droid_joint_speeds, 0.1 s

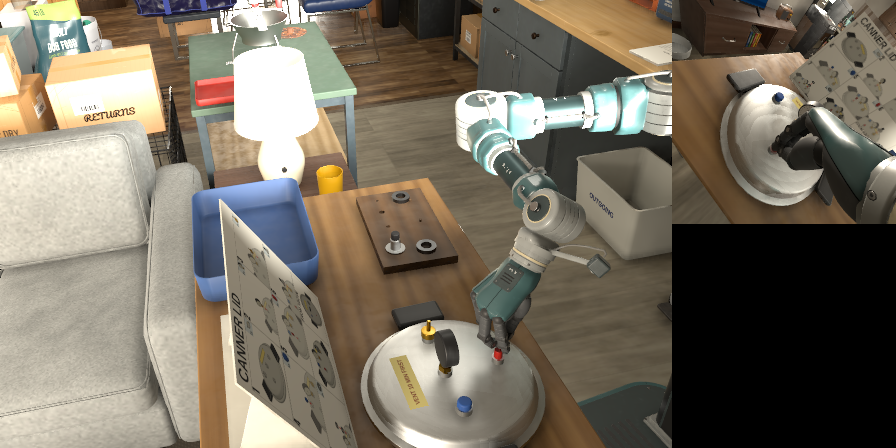R joints 85 27 -92 110 49 -76 74, 528 51 76, 0 0 -100, 97 25 0, 0, tips 16 49 122, 26 48 125, 6 50 124, -10 43 56, -22 41 51. Torso joints 612. Base. Camera 989 661 829, -25 -78 -57, -94 34 -6

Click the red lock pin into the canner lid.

[0.02, 0.00, 0.03, 0.02, 0.03, -0.04, 0.00, 1.00, -0.001, -0.021, 0.012, 0.003, 0.019, 0.011, 0.000, 0.000, 0.000, 0.000, 0.000, 0.000, 0.000, 0.000, 0.000, 0.002, 0.000, 0.000, 0.00]
